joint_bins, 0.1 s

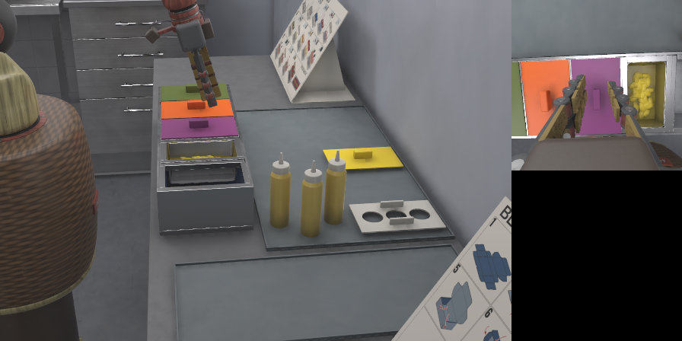R joints -29 -6 41 114 -20 18 45, 442 196 188, 26 2 -97, 4 -100 -1, 34. Torso joints 355. Base. Camera 424 -1225 749, 8 88 -47, 100 -8 1

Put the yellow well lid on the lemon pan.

133 139 124 117 137 132 115 67 128 128 128 128
